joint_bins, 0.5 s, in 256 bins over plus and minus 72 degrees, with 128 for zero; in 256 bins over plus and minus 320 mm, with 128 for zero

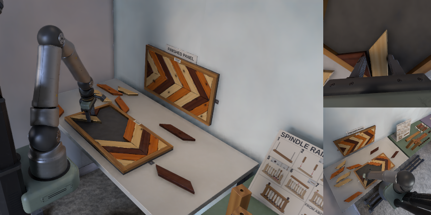R joints -49 23 -14 125 13 23 76, 399 266 26, 15 10 -98, -77 -61 -18, 53. Torso joints 452. Base. Camera -319 -988 888, 62 62 -49, 73 -68 6

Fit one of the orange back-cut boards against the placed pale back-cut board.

131 129 131 126 128 129 121 123 128 128 128 128
